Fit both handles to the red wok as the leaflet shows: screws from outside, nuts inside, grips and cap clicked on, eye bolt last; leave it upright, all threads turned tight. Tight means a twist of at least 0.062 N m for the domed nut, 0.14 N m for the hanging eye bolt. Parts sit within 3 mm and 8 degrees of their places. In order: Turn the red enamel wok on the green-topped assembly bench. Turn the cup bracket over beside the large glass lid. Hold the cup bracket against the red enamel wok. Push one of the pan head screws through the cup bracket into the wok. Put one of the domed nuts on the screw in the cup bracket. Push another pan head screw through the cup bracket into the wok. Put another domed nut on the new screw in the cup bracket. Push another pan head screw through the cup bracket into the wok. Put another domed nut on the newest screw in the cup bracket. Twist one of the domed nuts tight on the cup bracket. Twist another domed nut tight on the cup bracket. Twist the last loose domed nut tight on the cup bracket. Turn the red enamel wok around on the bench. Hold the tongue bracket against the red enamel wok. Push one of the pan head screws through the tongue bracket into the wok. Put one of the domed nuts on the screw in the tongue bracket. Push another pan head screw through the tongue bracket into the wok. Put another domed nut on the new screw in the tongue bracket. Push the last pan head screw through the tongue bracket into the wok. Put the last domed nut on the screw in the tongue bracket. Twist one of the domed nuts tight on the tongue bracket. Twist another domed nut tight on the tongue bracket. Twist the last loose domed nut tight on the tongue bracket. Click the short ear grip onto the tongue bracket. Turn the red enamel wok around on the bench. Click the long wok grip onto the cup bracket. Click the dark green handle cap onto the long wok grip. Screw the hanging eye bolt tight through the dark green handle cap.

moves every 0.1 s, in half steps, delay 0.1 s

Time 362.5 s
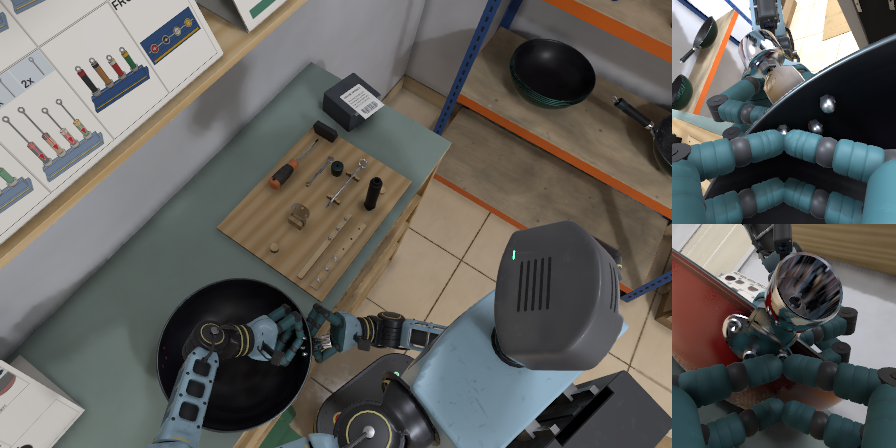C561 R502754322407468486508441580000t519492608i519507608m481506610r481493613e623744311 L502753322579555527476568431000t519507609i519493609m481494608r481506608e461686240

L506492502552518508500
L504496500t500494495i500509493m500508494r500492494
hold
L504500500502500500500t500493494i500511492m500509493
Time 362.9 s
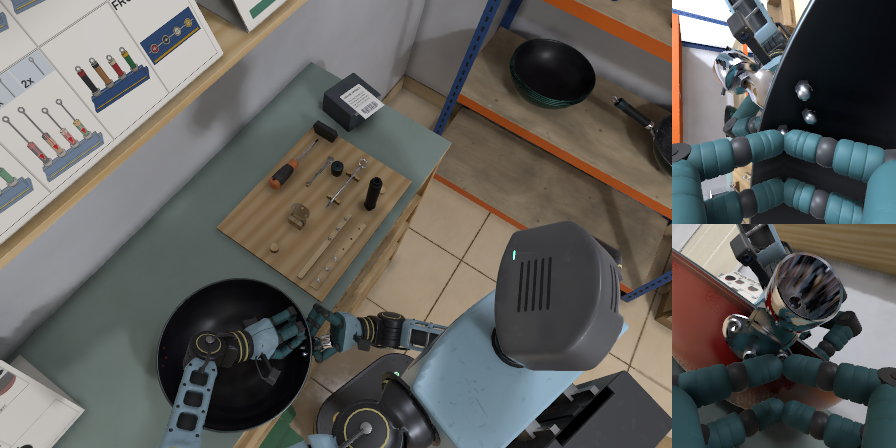C561 R502754322407468486508441580000t519492608i519507608m481506610r481493613e623744311 L502752323581547535464587466000t519507609i519493609m481495608r481506608e462686238

Lr500491493
hold
Lt500492493i500512491m500510492r500490492
L504496500522510502500
L508490501562526507500t500491493i500513490m500511491r500489491e498502506
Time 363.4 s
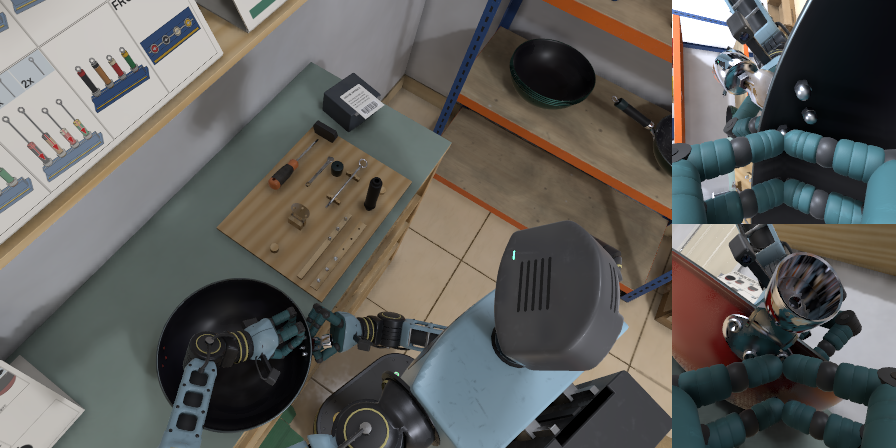C561 R502754322406468486508441580000t519492608i519507608m481506610r481493613e623744311 L502752323581547536464587467000t519507609i519493609m481495608r481505608e462686238

L510484499600542510500
L510482497621552512500t500490492i500514489m500512490r500488490
L513482493630558511500
L513482491632560511500t500490491i500515487m500513488r500487489
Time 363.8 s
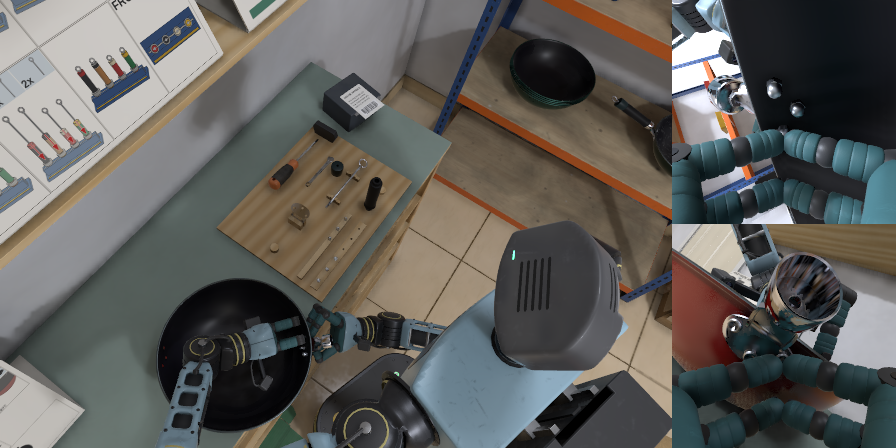C561 R502754322406468486508441580000t519492608i519507608m481506610r481493613e623744311 L503749323587532537458588522000t519507609i519493609m481495608r481505608e462687239

L511484487631562513500
L511486485631564517500
L509490485609554515500
L507494489571534510500
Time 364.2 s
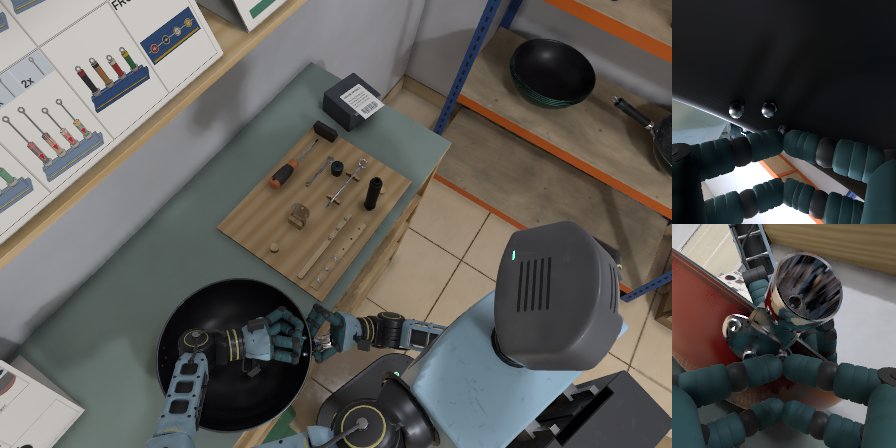C561 R502754322406468486508441580000t519491608i519507608m481506610r481493613e623744311 L505746321596518522472544585000t519507609i519493609m481495608r481505608e461692246

hold
hold
hold
hold
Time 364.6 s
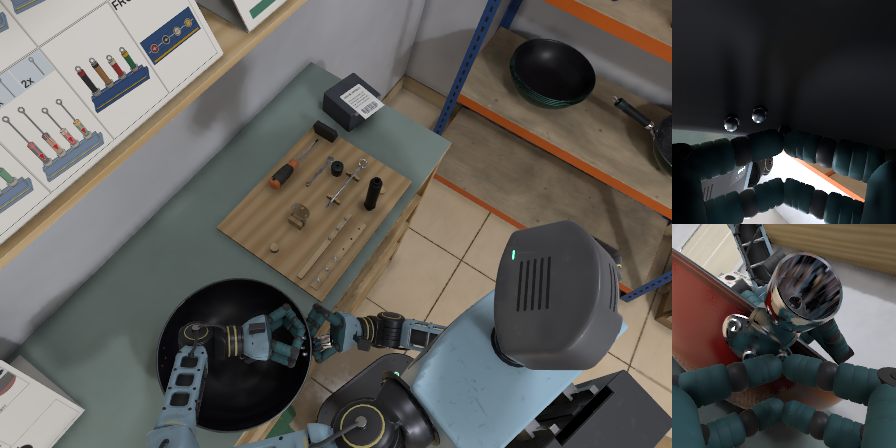C561 R502754322406468486508441580000t519491608i519507608m481506610r481493613e623744311 L505746320597516516481523595000t519507609i519493610m481495608r481505608e460694248

L507498493539518509500
L507498487579534516500e497500514
L508500481611548519500
L504504478623554516500
